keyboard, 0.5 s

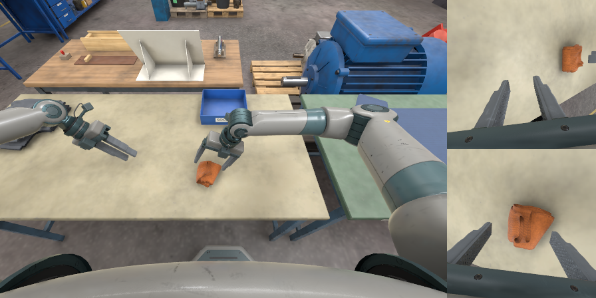R -51 615 366, -40 92 2, 91 40 -7, 109. L -370 575 379, 53 85 0, 85 -53 0, 44. Base. Head 0 54. Camera 704, 0 81 58, 100 0 0

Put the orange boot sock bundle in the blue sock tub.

R> a8 f15 k2 e4 l15 z17
